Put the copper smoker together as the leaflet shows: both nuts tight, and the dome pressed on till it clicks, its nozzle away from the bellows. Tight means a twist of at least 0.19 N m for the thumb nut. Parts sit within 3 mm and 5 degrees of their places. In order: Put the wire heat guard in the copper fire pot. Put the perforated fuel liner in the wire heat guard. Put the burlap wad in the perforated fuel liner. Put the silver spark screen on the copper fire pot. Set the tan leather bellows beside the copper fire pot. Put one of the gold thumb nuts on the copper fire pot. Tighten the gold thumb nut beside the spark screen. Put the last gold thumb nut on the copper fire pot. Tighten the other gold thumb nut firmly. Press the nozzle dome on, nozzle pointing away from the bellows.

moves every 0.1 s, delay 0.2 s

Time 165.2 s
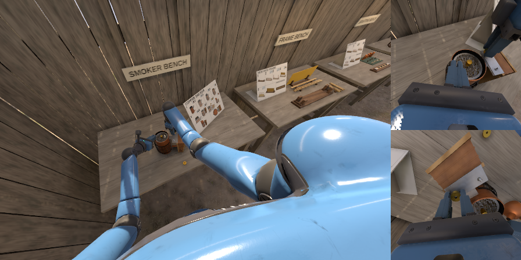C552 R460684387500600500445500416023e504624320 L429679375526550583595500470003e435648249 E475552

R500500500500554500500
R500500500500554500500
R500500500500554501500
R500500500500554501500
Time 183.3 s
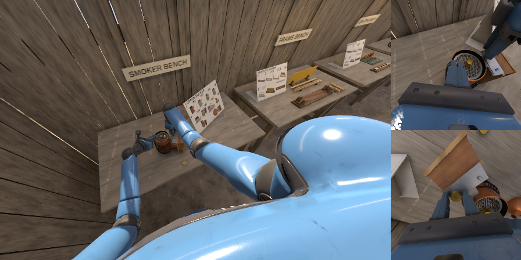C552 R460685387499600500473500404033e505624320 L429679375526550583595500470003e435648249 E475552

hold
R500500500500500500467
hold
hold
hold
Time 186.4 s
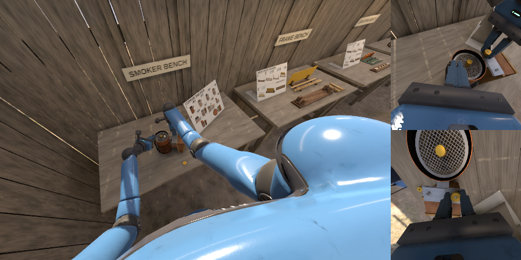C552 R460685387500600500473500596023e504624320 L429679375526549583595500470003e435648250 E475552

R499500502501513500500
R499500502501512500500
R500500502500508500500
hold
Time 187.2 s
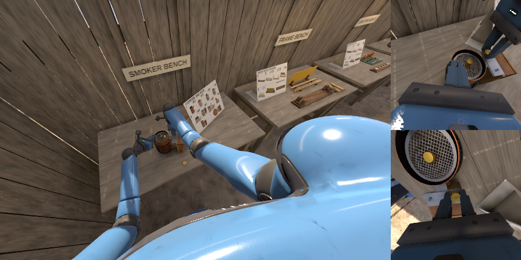C552 R460685386500600500493500600023e504624320 L429679375526549583595500470003e435648250 E475552

R501500499
hold
hold
hold
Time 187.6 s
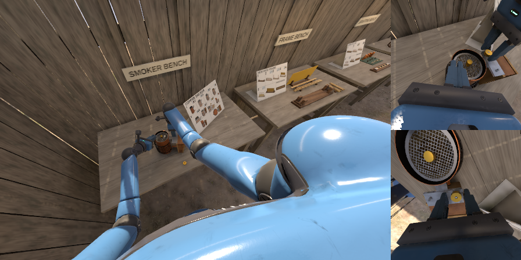C552 R461685386500600500493500600038e505625319 L429679375526550583595500470003e435648249 E475552

hold
R500494501
R501488500
R503486496501497500500
R507488492503493500505
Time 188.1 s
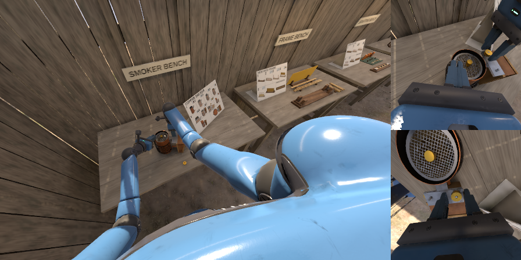C552 R461683386500600500493500600038e505625319 L429679375526550583595500470003e435648249 E475552

R515492484506487499500
R524496475508481498500
R531500465510474497500
R534503460511469496500
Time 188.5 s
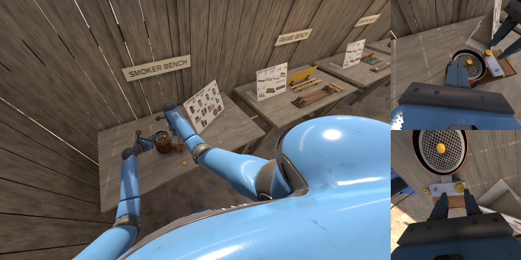C552 R466679380500600507478494597038e511636309 L429679375526550583595500470003e435648249 E475552

R533506460509466494500
R528508462506464492500
R519512466502464491500
R511515471498464492500
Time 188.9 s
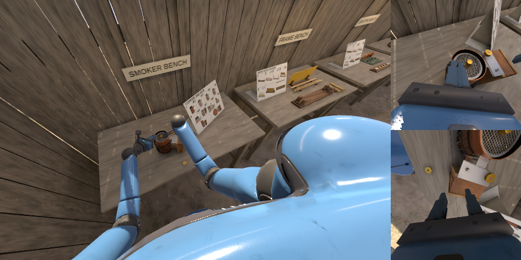C552 R481680362500597522430484570043e525649287 L429679375526549583595500470003e435648250 E475552

R501519477493464493500
R493524482488466494500
R489536486487469496500
R489545489488473498500
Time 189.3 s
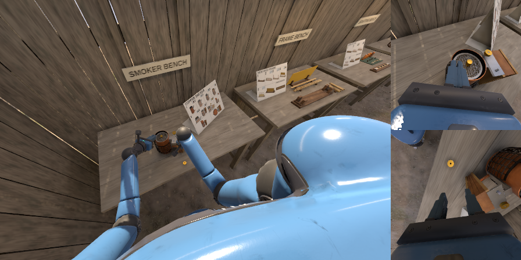C552 R483687352500599516405495530043e528651281 L429679375526550583595500470003e435648250 E475552

R492546493492481499500
R496541496496490500500
R499530498
R499518500
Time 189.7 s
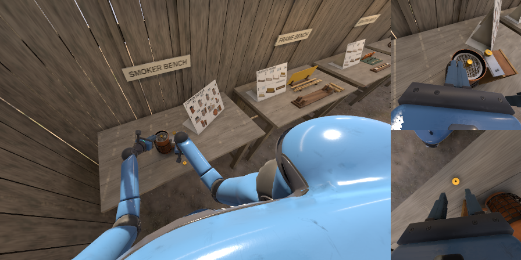C552 R479706347500600501400500495043e527650283 L429679375526550583595500470003e435648249 E475552

R500508500500500500500
R500502500
hold
hold
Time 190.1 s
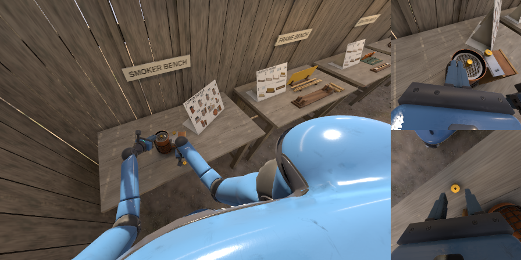C552 R479713347500600500400500494043e527650283 L429679375526550583595500470003e435648249 E475552

R500504500500496501500
R500510499500492501500
R501516498500490500500
R500519498500491500500
R500517499500495500500
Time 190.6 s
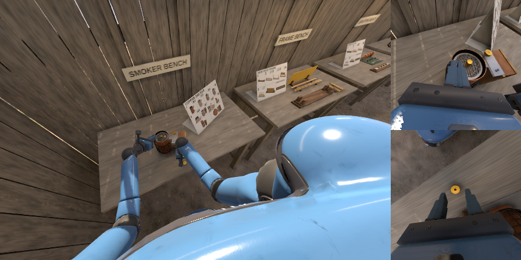C552 R478716347499600500401499486043e527650283 L429679375526550583595500470003e435648249 E475552

R500513500
R500508500
hold
hold
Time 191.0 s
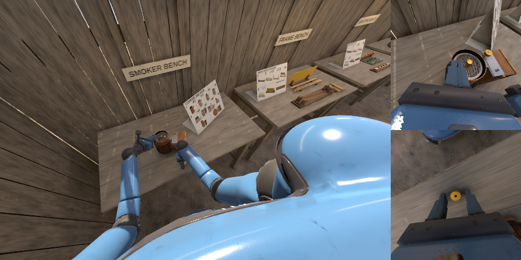C552 R479723346500600500402500479043e527650284 L429679375526550583595500470003e435648249 E475552

R500499501500500500460
R500500501500500500460
R500500500500500500460
hold
R500500500500500500465
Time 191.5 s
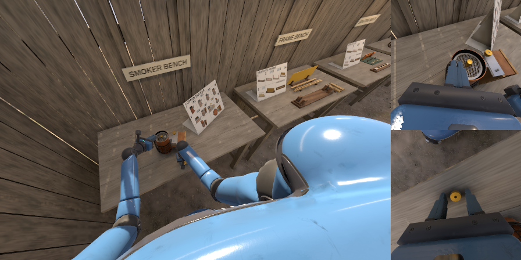C552 R479723346499600500402499479042e526650284 L429679375526550583595500470003e435648249 E475552

hold
hold
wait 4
R500494501500499500500
R501486501500499499500
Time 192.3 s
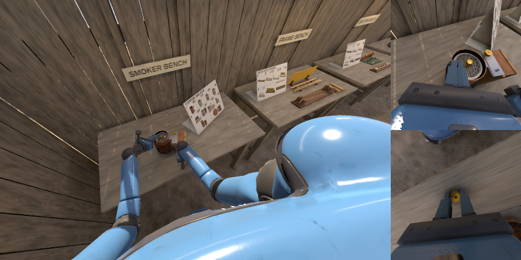C552 R479723346499600500402499479023e527650284 L429679375526550583595500470003e435648249 E475552

R500474501500496499500
R498463502500491500500
R496456504500481500500
R495454507499471499500
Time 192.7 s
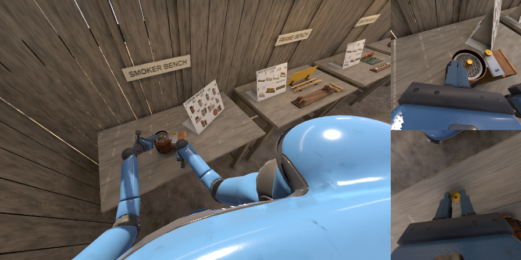C552 R479715347500600500403500474023e527651283 L429679375526550583595500470003e435648249 E475552

R494461509499465499500
R493470509500463500500
R493476509500462500500
R493481509500462500500
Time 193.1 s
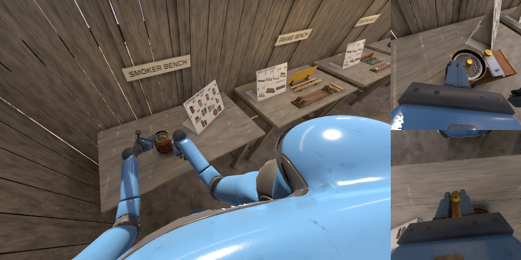C552 R476697349500600500424500435023e524649287 L429679375526549583595500470003e435648249 E475552

R493484510500462500500
R494486509500462499500
R493488509500462500500
R493490509500462500500
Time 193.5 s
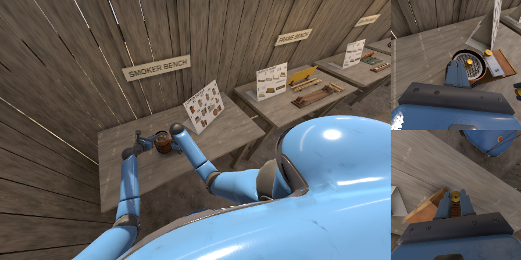C552 R473688353500600500473500404023e520647292 L429679375526550583595500470003e435648249 E475552

R493491510500462500500
R493492509500462500500
R494493509500462500500
R494494509500462500500
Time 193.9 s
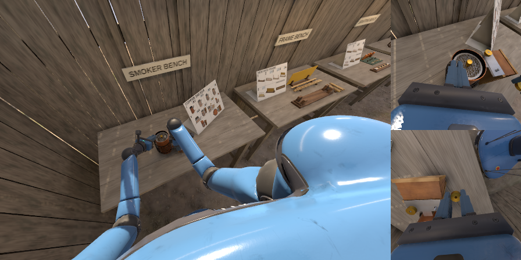C552 R470684357500600500530500405023e517644296 L429679375526550583595500470003e435648249 E475552

R493494509500462500500
R493495509500462500500
R493495509500462500500
R494496509500462500500
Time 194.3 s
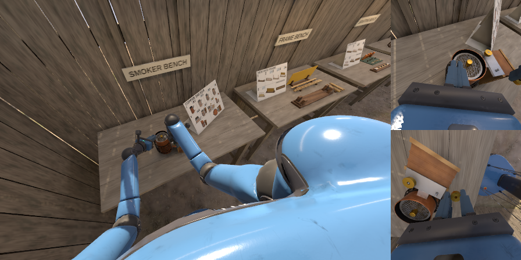C552 R467681361500600500578500437023e514642300 L429679375526550583595500470003e435648249 E475552

R493496509500462500500
R493496509501462500500
R493496509501463500500
R494496508500465500500
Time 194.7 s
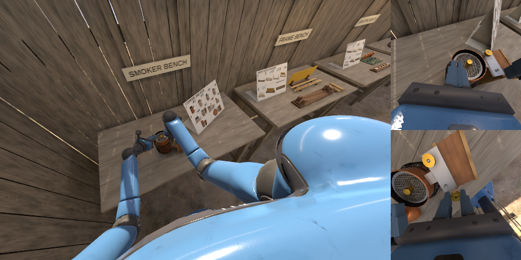C552 R464680365500600500600500490023e511639304 L429679375526550583595500470003e435648249 E475552

R496497506500474500500
R498498504500483500500
R499499502500491500500
hold
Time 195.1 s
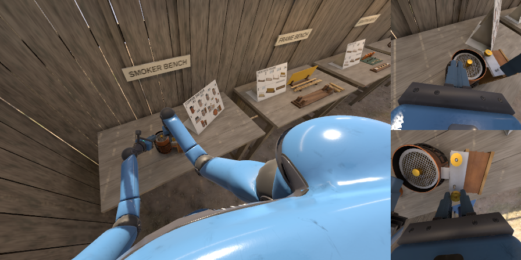C552 R462678368500600500594499535023e509637306 L429679375526550583595500470003e435648249 E475552

hold
R498502503499501501500
R496505505
R497508504
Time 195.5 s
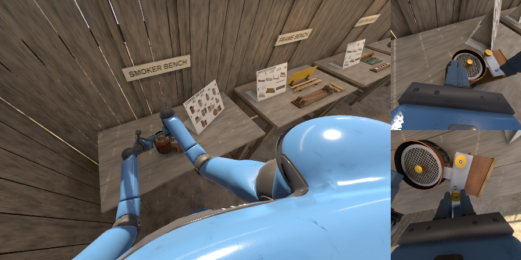C552 R462678369500600500592500540023e509636307 L429679375526550583595500470003e435648249 E475552

R499510502
R500509501
R500507500
R500506500
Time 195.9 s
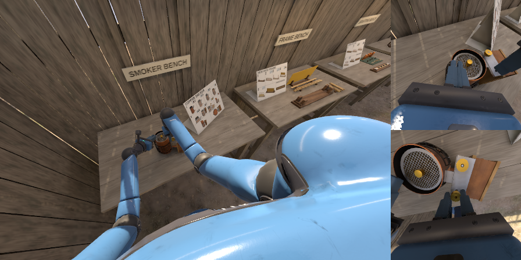C552 R461682370500600500592501539023e509636307 L429679375526550583595500470003e435648249 E475552

R500506500
R500504500
hold
hold
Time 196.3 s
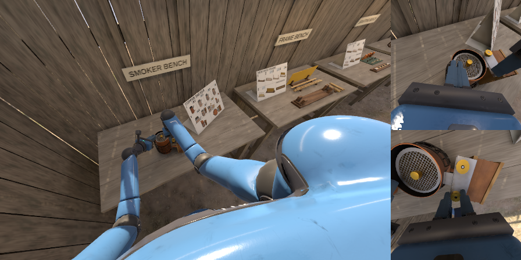C552 R461684370499600500592501539023e509636307 L429679375526550583595500470003e435648249 E475552

R500502500500523500500
R500501500500546500500
R500501500500553499500
R500501500499554499500
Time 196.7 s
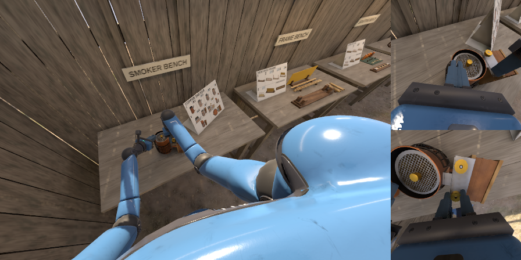C552 R461684370499600500599501516023e509636307 L429679375526550583595500470003e435648249 E475552

R500501500499554500500
R500501500500554500500
R500501500500554499500
R500501500499554499500
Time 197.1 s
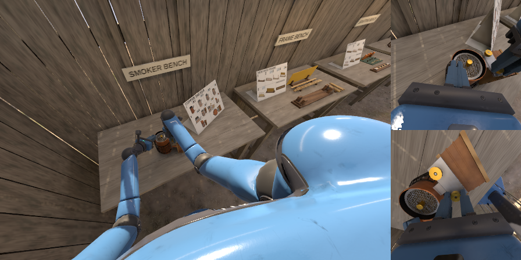C552 R461684370499600500573501431023e509636307 L429679375526549583595500470003e435648249 E475552

R500501500499554500500
R500501500499554500500
R500501500499554500500
R500501500499554500500
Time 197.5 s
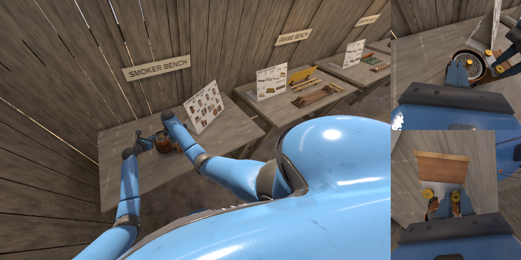C552 R461684370499600500509500400023e509636307 L429679375526549583595500470003e435648249 E475552

R500501500499554500500
R500501500499554500500
R500501500499554500500
R500501500499554500500
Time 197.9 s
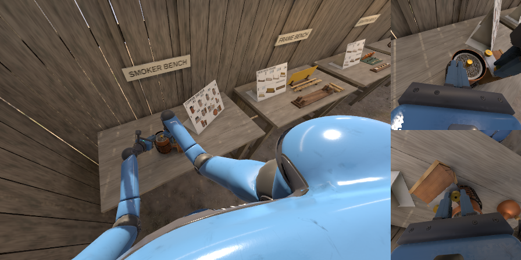C552 R461684370500600500433500426023e509636307 L429679375526549583595500470003e435648249 E475552

R500501500499554500500
R500501500499554500500
R500501500499554500500
R500501500500553500500
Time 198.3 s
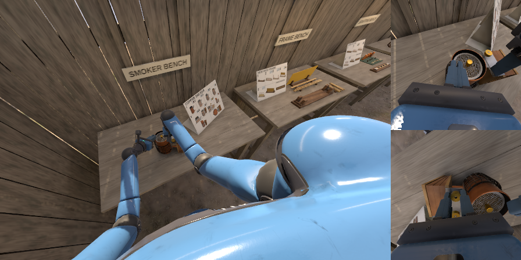C552 R461684370500600500400500499023e509636307 L429679375526550583595500470003e435648249 E475552

R500501500500554500500
R500501500500554500500
R500501500500554500500
R500501500499554500500
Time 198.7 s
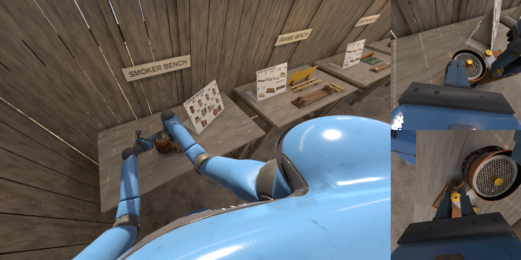C552 R461684370500600500431500572023e509636307 L429679375526550583595500470003e435648249 E475552

R500501500499554500500
R500501500500553500500
R500501500499554500500
R500501500499550499515
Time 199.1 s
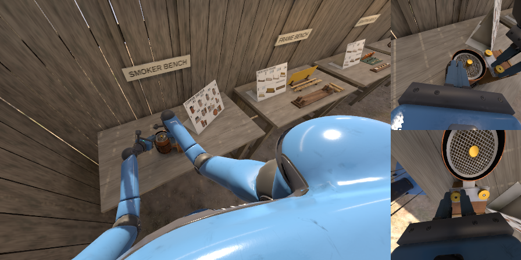C552 R461684370499600500506500600023e509636307 L429679375526549583595500470003e435648249 E475552

R500501500499531499510
R500501500500511500500
hold
hold
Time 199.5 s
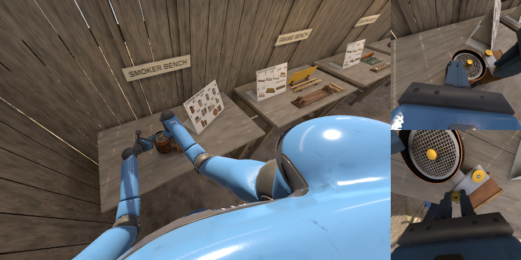C552 R461684370500600500560500580023e509636307 L429679375526550583595500470003e435648249 E475552

hold
R500500501500496500500
R500499501500477500500
R500499501500457500500
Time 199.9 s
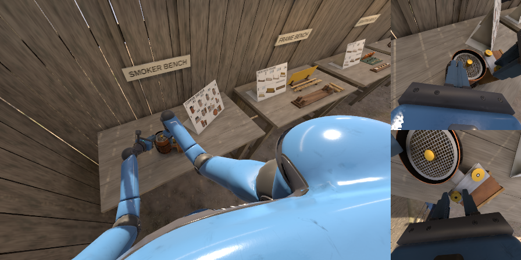C552 R461685370500600500560500580033e509636307 L429679375526550583595500470003e435648249 E475552

R500500500500448500500
R500500500500446500500
R500500500500446500500
R499500500500446501500
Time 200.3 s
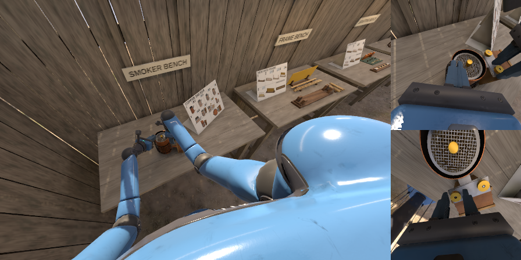C552 R461685370500600500500500600033e509636307 L429679375526550583595500470003e435648249 E475552

R499500500499446501500
R500500501500446500500
R501500501500446500500
R500500500500446500500
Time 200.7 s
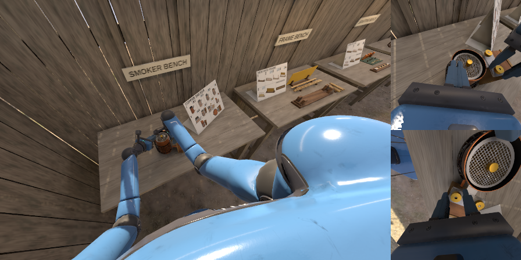C552 R461684370499600499426500568033e509636307 L429679375526550583595500470003e435648249 E475552

R500500500500447500500
R500500500500446500500
R500500500500446500500
R500500500500446500500
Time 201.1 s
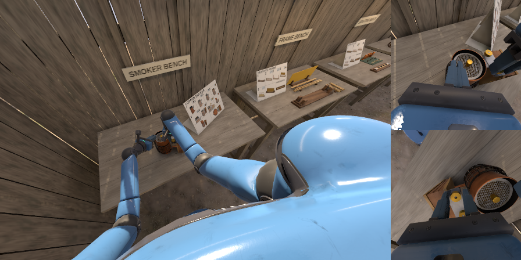C552 R461685370500600499400500492033e509636307 L429679375526550583595500470003e435648249 E475552

R500500500500446500500
R500500500500447501500
R500500500500447501500
R500500501500446500500
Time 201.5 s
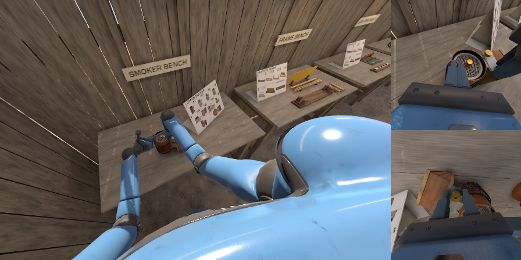C552 R461684370500600499438500421033e509636307 L429679375526550583595500470003e435648249 E475552

R500499501500446500500
R500499500500446500500
R500500500500446500500
R500500500500446500500
